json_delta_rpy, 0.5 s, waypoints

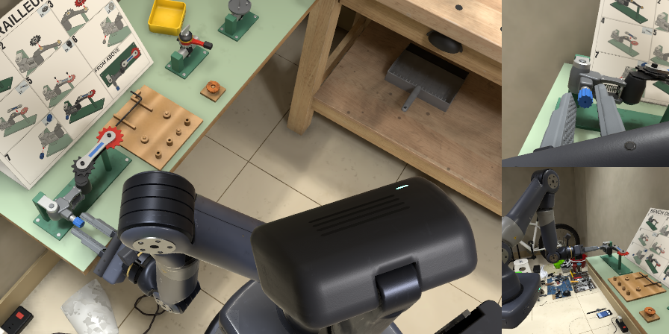R 420 310 73, 93 38 0, 33 -81 48, 24. Base. Camera -107 352 1147, 37 -31 -87, -56 -83 6

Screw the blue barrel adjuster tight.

{"arm": {"position": {"x": -26.0, "y": -10.6, "z": -0.1}}, "base": {"forward": -0.1, "left": 0.0, "turn_left": 0.0}}
